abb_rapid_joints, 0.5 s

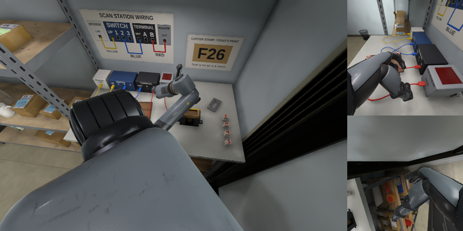R joints -60 32 -11 138 54 -45 83, 226 -169 19, 23 94 -26, 33 -32 -89, 96, tips 17 -13 122, 29 106 123, 6 107 125, -18 107 121. L joints -10 10 12 112 -33 -108 143, 342 535 113, 36 47 -81, 88 -46 12, 26, tips 17 -17 109, 27 -76 110, 6 -43 75, -13 -40 67. Torso joints 772. Base. Head 56 56. Camera 90 60 655, 31 47 -83, 83 -56 0
T_ROB_R: MoveAbsJ [-59.6,32.2,-10.9,137.8,54.0,-45.2,82.5], vmax, fine, tool0;
T_ROB_R: g_MoveTo 96.0;
T_ROB_R: Set_thumb [16.8,-12.7,121.9];
T_ROB_R: Set_index [29.1,106.0,123.5];
T_ROB_R: Set_middle [5.6,107.0,124.6];
T_ROB_R: Set_ring [-18.0,106.8,121.1];
T_ROB_L: MoveAbsJ [-9.6,10.1,11.8,112.3,-33.4,-108.3,143.0], vmax, fine, tool0;
T_ROB_L: g_MoveTo 25.9;
T_ROB_L: Set_thumb [17.2,-17.5,108.7];
T_ROB_L: Set_index [26.6,-76.2,110.4];
T_ROB_L: Set_middle [5.6,-43.5,74.6];
T_ROB_L: Set_ring [-13.1,-40.4,66.8];
Set_torso [771.9];
Set_base [0.0,0.0,0.0];
Set_head [56.1,55.7];

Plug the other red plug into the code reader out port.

T_ROB_R: MoveAbsJ [-59.6,32.1,-10.9,137.8,53.9,-45.3,82.6], vmax, fine, tool0;
T_ROB_L: MoveAbsJ [-12.1,6.7,9.8,123.9,-38.8,-115.3,137.6], vmax, fine, tool0;
T_ROB_L: g_MoveTo 34.5;
T_ROB_L: Set_thumb [17.2,-11.9,112.3];
T_ROB_L: Set_index [27.0,-81.5,113.9];
T_ROB_L: Set_middle [5.6,-43.5,74.7];
T_ROB_L: Set_ring [-13.1,-40.4,66.9];
Set_head [56.0,55.6];
